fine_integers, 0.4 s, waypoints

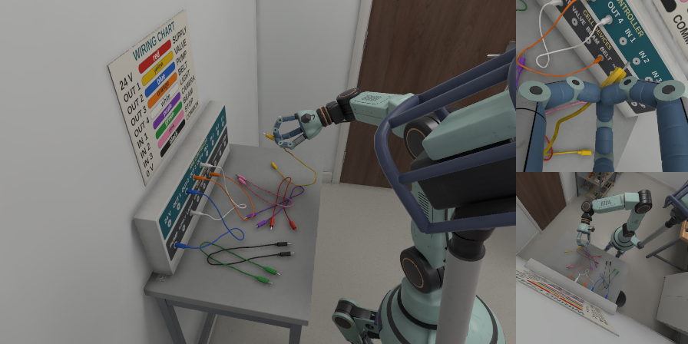R 485 -136 231, 77 48 -42, 61 -76 22, 1, tips 0 -9 134, 7 3 130, -6 7 135. Base. Camera 131 664 829, 35 -68 -64, -89 -45 -2
48498,-13597,23098,-23095,-9924,-15857,81,0,-872,13353,721,298,13007,-557,668,13491,0,0,0

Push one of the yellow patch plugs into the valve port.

50994,-2731,13895,-24883,-8385,-11934,0,0,-79,12760,279,159,12741,529,-290,12522,10,1,0
